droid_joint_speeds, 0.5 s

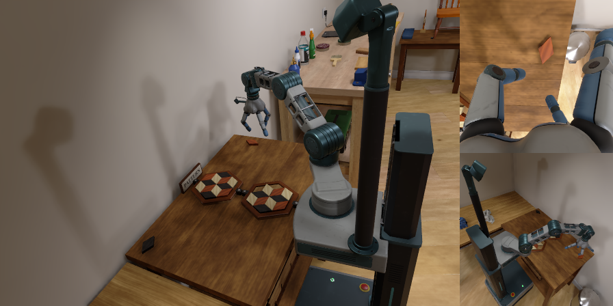R joints 71 -33 44 61 0 74 101, 506 -464 135, 0 0 -100, -75 -66 0, 63, tips 0 -41 158, 124 0 138, 0 41 158, -124 0 138. Torso joints 585. Base. Camera -75 920 968, 41 -73 -54, -91 -39 -16

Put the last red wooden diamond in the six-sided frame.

[-0.01, 0.01, 0.01, -0.01, 0.01, 0.00, -0.01, 0.61, 0.000, 0.002, 0.000, 0.000, 0.000, 0.000, 0.000, 0.000, 0.000, 0.000, 0.000, 0.000, 0.000, 0.015, 0.000, 0.033]
